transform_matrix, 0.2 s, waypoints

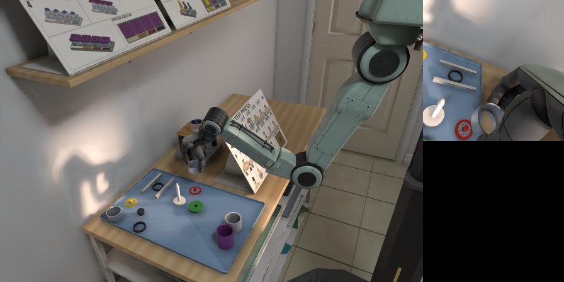R 605 165 151, -1 1 -100, 96 -29 -1, 51, tips 20 20 148, 31 90 150, 8 90 150, -13 51 67. Base. Camera -70 902 877, 53 -66 -53, -80 -59 -6
matrix: 0.292 0.956 -0.005 0.605 0.956 -0.292 0.006 0.165 0.004 -0.007 -1.000 0.151; gripper: 0.051; thumb: 0.020 0.020 0.148; index: 0.031 0.090 0.150; middle: 0.008 0.090 0.150; ring: -0.013 0.051 0.067
base: 0.000 0.000 0.000

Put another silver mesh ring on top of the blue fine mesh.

matrix: 0.294 0.956 -0.002 0.633 0.956 -0.294 0.001 0.128 0.001 -0.003 -1.000 0.171; gripper: 0.036; thumb: 0.021 0.033 0.147; index: 0.030 0.083 0.149; middle: 0.008 0.084 0.149; ring: -0.013 0.051 0.068
